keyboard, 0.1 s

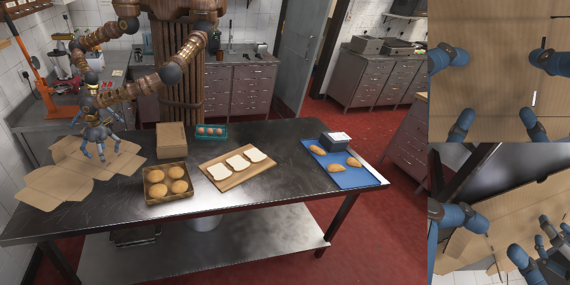R -669 767 1178, 12 86 -50, 17 -51 -84, 39, tips 0 -30 162, 143 0 160, 0 29 162, -143 0 160. L -568 808 977, 0 100 0, 92 0 40, 110, tips 0 65 178, 64 0 181, 0 -65 179, -61 -2 180. Base. Camera 1723, 2 59 81, 100 -4 0

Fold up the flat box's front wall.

R> d4 f1 w1 e4 z4 thumb 0 -1 0 middle 0 1 0 L> d1 r2 s8 q1 x1
